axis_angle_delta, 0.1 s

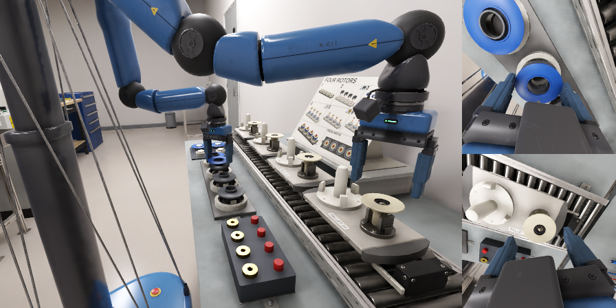R 615 -443 138, 0 0 -100, 51 -86 0, 84. L 393 65 30, 0 0 -100, 72 -70 0, 81. Base. Camera 282 -776 322, 17 93 -31, 98 -19 -3

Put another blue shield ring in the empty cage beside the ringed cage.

right position: 0.0 0.0 0.0
left position: -0.1 0.0 -0.8; gripper: 6.9
base: 0.0 0.0 0.0
